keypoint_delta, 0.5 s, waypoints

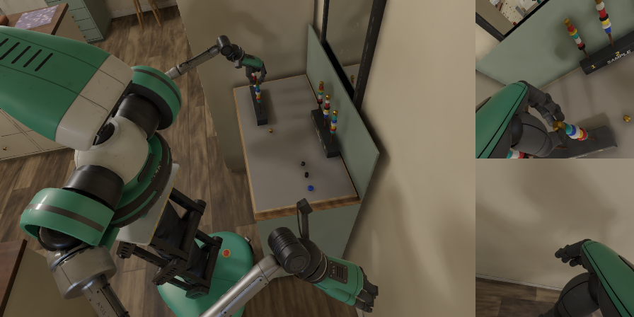R 117 707 183, 0 100 0, 97 0 -23, 96, tips 15 -12 123, 21 106 124, 4 106 125, -13 107 122, -28 104 102. L -39 821 1047, -1 100 0, -95 -1 -30, 9, tips 16 -36 124, 24 -59 125, 6 -60 125, -10 -40 62, -21 -40 56. Base. Camera 1865, -11 78 61, 99 14 0

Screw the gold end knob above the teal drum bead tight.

R500500500 L499499502515501522488500476t501487496i499507498m500507497r500499495l500499496 B500500500
